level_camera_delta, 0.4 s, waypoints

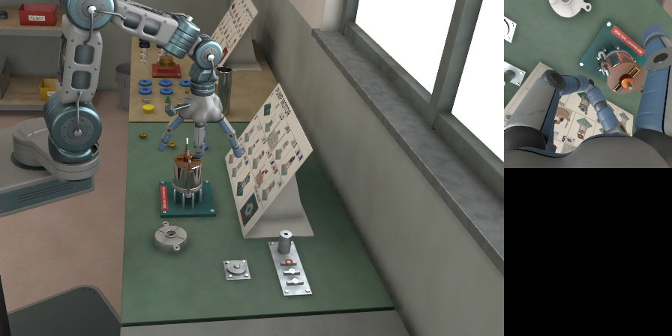R -75 711 1297, 0 100 0, 2 0 100, 3, tips 0 -11 157, 97 0 156, 0 11 158, -98 0 156. Base. Camera 919, 4 50 86, 100 -8 0

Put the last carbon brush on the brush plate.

R449506562500480500497t500507496i500500500m500488493r500500500 B500500500
